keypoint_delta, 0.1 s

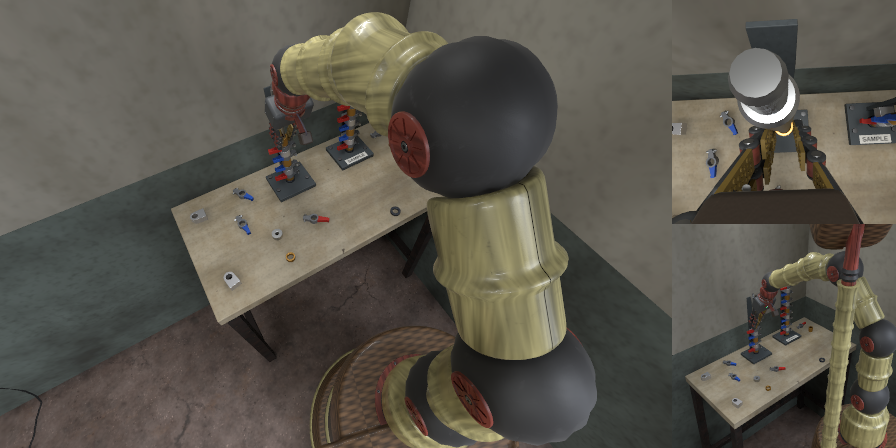R -133 591 624, -23 90 37, 86 0 52, 23. Base. Camera 1502, 0 85 52, 100 0 0

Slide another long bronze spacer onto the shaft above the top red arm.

R500502501489500493510500506 B500500500
